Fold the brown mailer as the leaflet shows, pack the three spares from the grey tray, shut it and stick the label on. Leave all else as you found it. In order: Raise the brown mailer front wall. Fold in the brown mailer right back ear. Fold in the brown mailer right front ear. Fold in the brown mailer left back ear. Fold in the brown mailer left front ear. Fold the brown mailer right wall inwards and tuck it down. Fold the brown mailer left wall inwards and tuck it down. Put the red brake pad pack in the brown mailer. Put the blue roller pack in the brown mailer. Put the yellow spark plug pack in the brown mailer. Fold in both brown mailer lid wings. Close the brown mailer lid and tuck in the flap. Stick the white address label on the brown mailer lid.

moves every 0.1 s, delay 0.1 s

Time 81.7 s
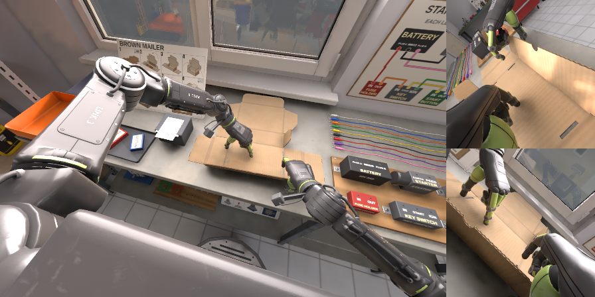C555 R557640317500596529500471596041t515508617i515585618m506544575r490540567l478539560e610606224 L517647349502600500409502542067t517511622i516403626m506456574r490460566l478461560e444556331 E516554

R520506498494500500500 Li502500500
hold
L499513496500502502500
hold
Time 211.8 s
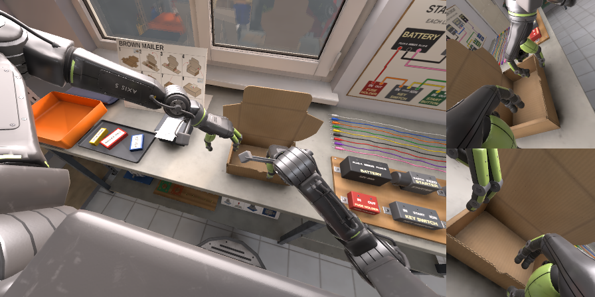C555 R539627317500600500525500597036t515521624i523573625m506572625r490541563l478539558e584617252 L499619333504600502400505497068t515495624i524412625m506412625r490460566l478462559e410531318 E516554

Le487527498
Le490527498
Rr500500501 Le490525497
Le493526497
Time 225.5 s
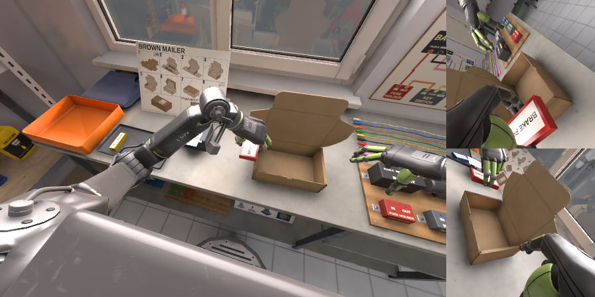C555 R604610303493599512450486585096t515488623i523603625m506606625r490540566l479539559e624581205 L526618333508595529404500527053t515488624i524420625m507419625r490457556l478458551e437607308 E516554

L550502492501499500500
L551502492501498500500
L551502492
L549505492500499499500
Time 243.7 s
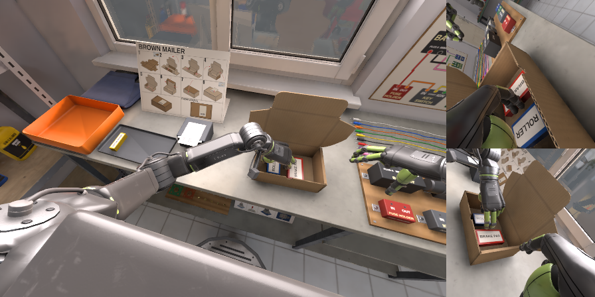C555 R604610303493599512450486585096t515488623i523603625m506606625r490540566l479539559e624581205 L549642331507595530403500523063t515492624i524414625m507415625r490459563l478461559e452610305 E516554

L494451499t500495500i500505500m500505500r500500503
L484455500
L471466503t500495500i500505500m500505500
L458481505t500496500i500505500m500505500
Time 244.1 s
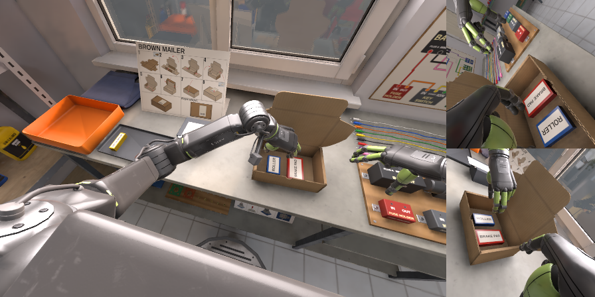C555 R604610303493599512450486585096t515488623i523603625m506606625r490540566l479539559e623581205 L546623331507595530403500523056t515489624i524418625m507418625r490460566l479461559e451603311 E516554

L450492505500501500500t500496500
L447496505t500499500i500501500m500501500
L448497506t501495500i500502500m500503500r500500499l500500499
L448497507t500499500i500501500m500501500r500501500l501500500
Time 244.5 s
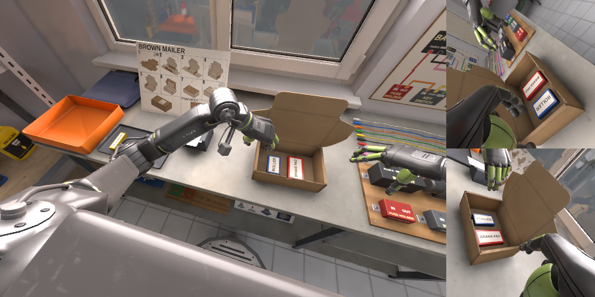C555 R604609303493599512450486585096t515488623i523603625m506606625r490540566l479539559e624581205 L526617334508595530403501524048t515485624i524422625m506422625r490459566l479461559e434602311 E516554

L448497507500500501500t500495500i500503500m500503500r500500499
L449498507t500501500i500501500m500499500r499500500l500500501e455487487
L448498509m500499500
L449498509t500501500i500499500
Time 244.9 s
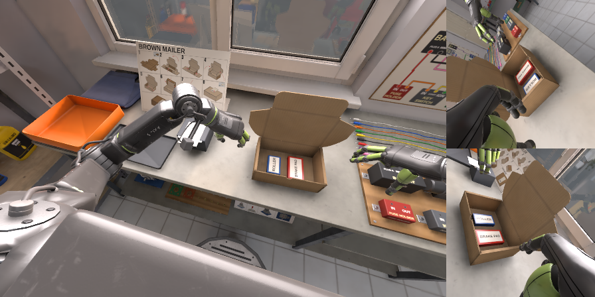C555 R604610303493599512450486585096t515488623i523603625m506606625r490540566l479539559e624581205 L504617338508595530403500524042t515482624i524424625m506424625r490460566l479461559e413598306 E516554

L449498509
L449499510r501500500
L449499511
L449498510
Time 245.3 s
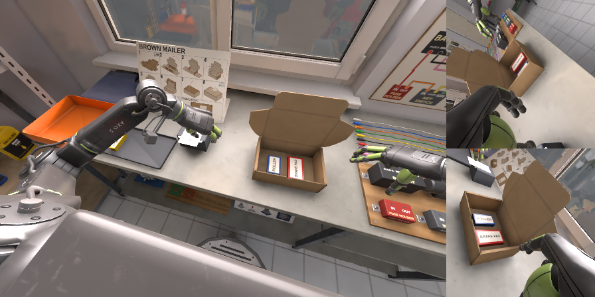C555 R605610303493599512450486585096t515488623i523603625m506606625r490540566l479539559e624581205 L481616343508595530403500524045t515483624i524423625m507423625r490460566l478461560e396591298 E516554

L448498510
L448499510
L449499510
L450499510
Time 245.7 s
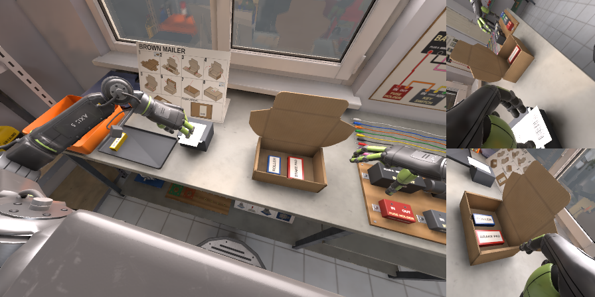C555 R605610303493599512450486585096t515488623i523603625m506606625r490540566l479539559e624581205 L459616348508595530403501524045t515483624i524423625m507423625r491460566l478461560e383581288 E516554

L450499510501500501500
L449501510
L450503510
L449505510e496494494
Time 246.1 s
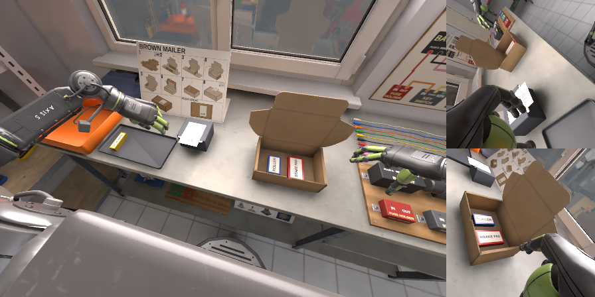C555 R605610303493599512450486585096t515488623i523603625m506606625r490540566l479539559e624581205 L437616353508595530403500524045t515483624i524423625m507423625r491460566l478461560e376571282 E516554

L450507510
L450509510
L451509510
L450510510
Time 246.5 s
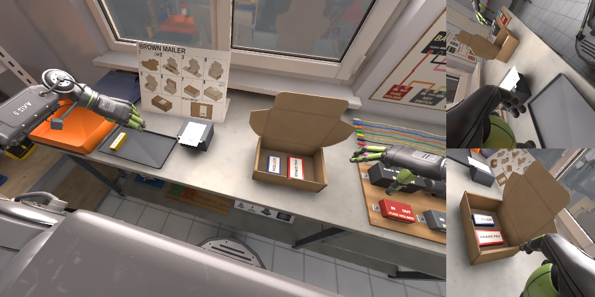C555 R605609303493599512450486585096t515488623i523603625m506606625r490540566l479539559e624581205 L414619358508595530403501524045t515483624i524423625m507423625r491460566l478461560e375569280 E516554

L452510510
L457509508
L468507506
L485503503
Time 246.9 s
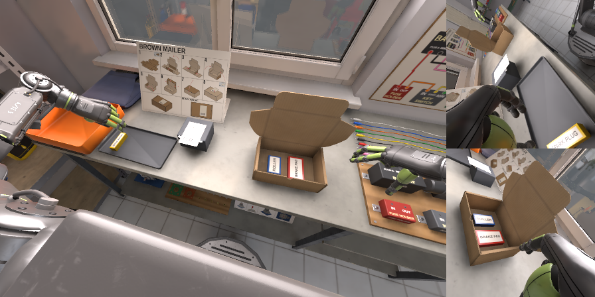C555 R605609303493599512450486585096t515488623i523603625m506606625r490540566l479539559e625581205 L394623362509595530403501524045t515483624i524423625m507423625r491460566l478461560e379573285 E516554

hold
hold
hold
L500499499
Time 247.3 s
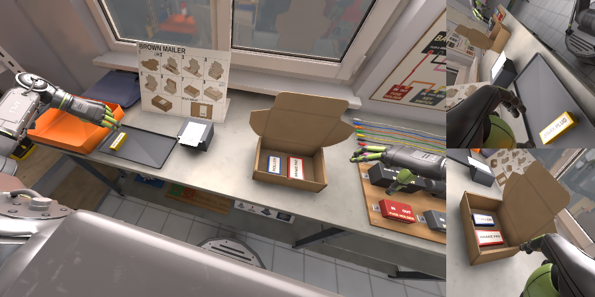C555 R605609303493599512450486585096t515488623i523603625m506606625r490540566l479539559e625581205 L390625363508595530403501524045t515483624i524423625m507423625r491460566l478461560e380574288 E516554

L500499499
L501499499
hold
hold
L498516497t500496500i500503500m500504500
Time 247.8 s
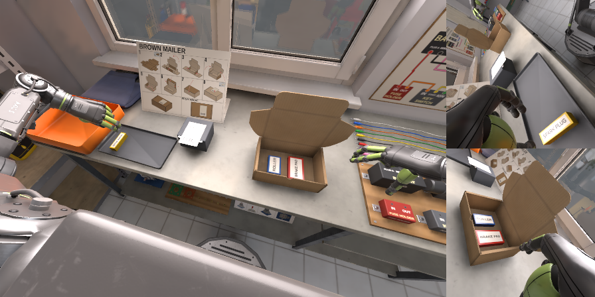C555 R605609303493599512450486585096t515488623i523603625m506606625r490540566l479539559e625581205 L390625363508595530403500524045t515483624i524423625m507423625r491460566l478461560e380574287 E516554

L495534496500499500500i500502500m500502500
L495539497t500492499i500504500m500504499r500500498l500500498
L497534498t500498500i500501500m500501500r499500500l501500500
L500527499500499501500t500495499i500503499m500504499r500500499l500500499
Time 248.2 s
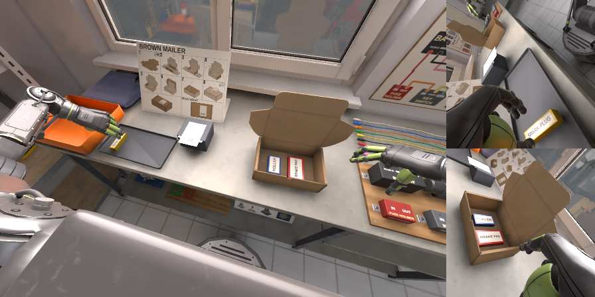C555 R605609303493599512450486585096t515488623i523603625m506606625r490540566l479539559e625581205 L388636362508595530403501523038t515479624i524426625m506426625r491460566l478461559e382579288 E516554

L501519499t500502500i500501500m500501500r500500501l500500501
L500509499
L500502499
hold
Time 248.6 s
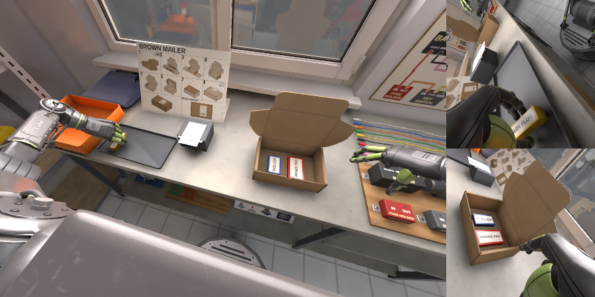C555 R605609303493599512450486585096t515488623i523603625m506606625r490540566l479539559e624581205 L388646362507595530403500522034t515477624i524428625m506428625r490460566l478461559e385582289 E516554

Lt500497500i500504500m500504500
hold
Li500505500m500504500
Lt500497500i500505500m500504500
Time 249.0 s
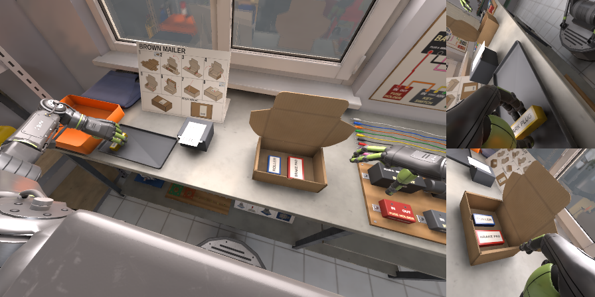C555 R605609303493599512450486585096t515488623i523603625m506606625r490540566l479539559e625581205 L388646362507595530403500523030t515476624i524431625m506431625r490460566l478461560e385582289 E516554

Li500505500m500504500
Lt500497500i500505500m500504500
Lt500497500i500505500m500504500
Lt500497500i500505500m500504500
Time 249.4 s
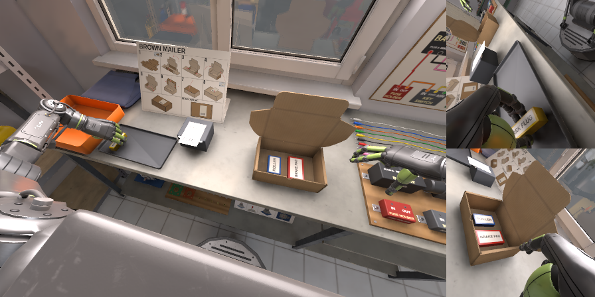C555 R605609303493599512450486585096t515488623i523603625m506606625r490540566l479539559e624581205 L388646362507595530403500523023t515474624i524436625m506436625r490460566l478461560e385582289 E516554

Lt500501500i500501500m499500500
Lt500495499i500502499m500501499l501500499
Lt501490498i499503499m500502499r500500497l501500497
Lt501488497i499505498m500504498
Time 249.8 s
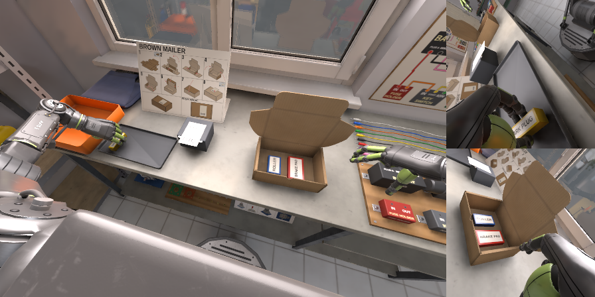C555 R605609303493599512450486585096t515488623i523603625m506606625r490540566l479539559e624581205 L388646362507595530403500522022t515474624i524438625m506437625r490460566l479461559e385582289 E516554

Lm500505498r500500497
Lt501489497i499507498m500506498r500500497l500500498
Ll500500498
Lr500500497l501499498
Lr500500497l501499498
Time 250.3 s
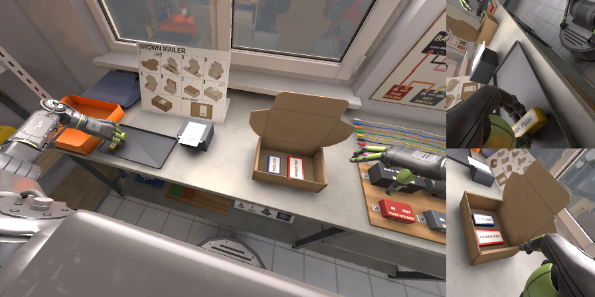C555 R605609303493599512450486585096t515488623i523603625m506606625r490540566l479539559e625581205 L388646362507595530403500522020t515472624i524438625m507437625r490460561l479460555e385582289 E516554

hold
Li499506498r500499497l500500498
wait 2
L500484500r499499499l500499499
L501467500
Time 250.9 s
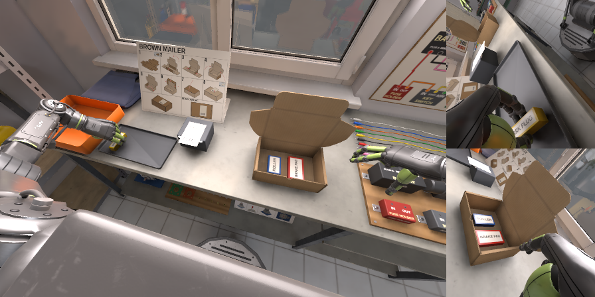C555 R605609303493599512450486585096t515488623i523603625m506606625r490540566l479539559e625581205 L388645362507595530403500523020t515472624i523438625m507437625r491459557l479460552e385582289 E516554

L501455499
L504450497r500499499l500499499e488481491
L516453495e487480487
L530463493
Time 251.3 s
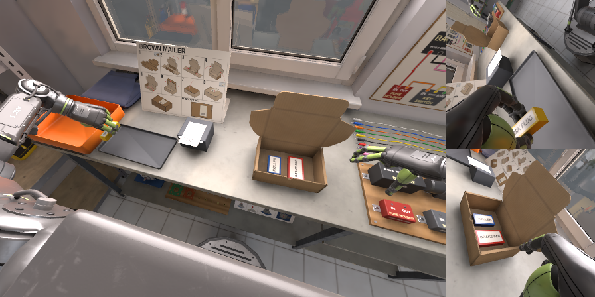C555 R605609303493599512450486585096t515488623i523603625m506606625r490540566l479539559e625581205 L389626362506595530403500522020t515472624i523438625m507437625r490458556l478458551e380575286 E516554

L542478491500501499500
L550491490
L553497489
L552498489
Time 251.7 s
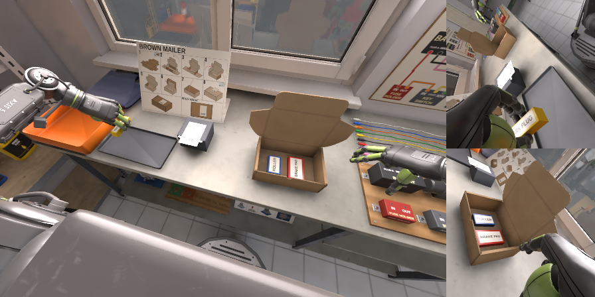C555 R605609303493599512450486585096t515488623i523603625m506606625r490540566l479539559e625581205 L408618358506595530403499523019t515472624i523438625m507437625r490458556l478458551e375567280 E516554

L552498489
L552498489e503510503
L552499489
L552499489
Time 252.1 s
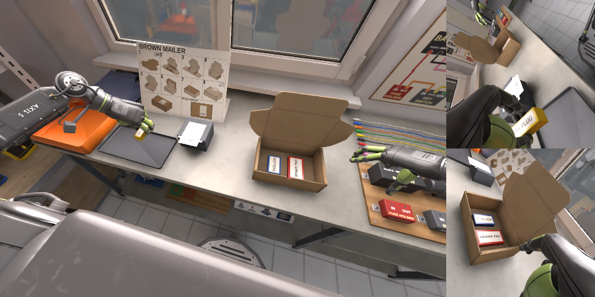C555 R605609303493599512450486585096t515488623i523603625m506606625r490540566l479539559e624581205 L431618352506595530403499523019t515472624i523438625m507437625r490458556l478458551e374566279 E516554

L552498489
L553498489500500499500
L552498489
L551498489
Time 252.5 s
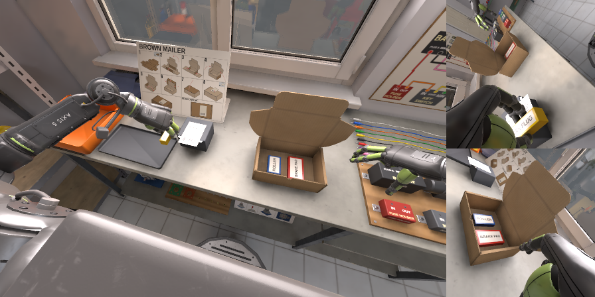C555 R605609303493599512450486585096t515488623i523603625m506606625r490540566l479539559e624581205 L454617347507595530403500523019t515472624i523438625m507437625r490458556l478458551e379575285 E516554

L551498489
L551499489
L551499489
L551498489
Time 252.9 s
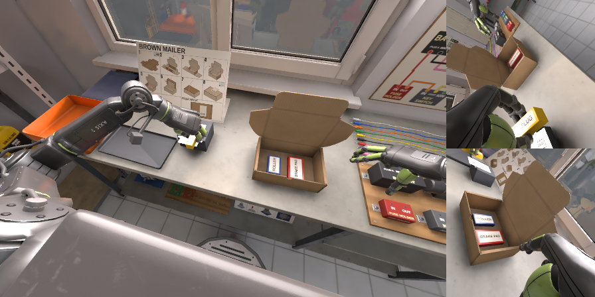C555 R605609303493599512450486585096t515488623i523603625m506606625r490540566l479539559e624581205 L477617342506595530403499523019t515472624i523438625m507437625r490458556l478458551e390587294 E516554

L551498489
L551499489
L551499489
L551500490500501499500
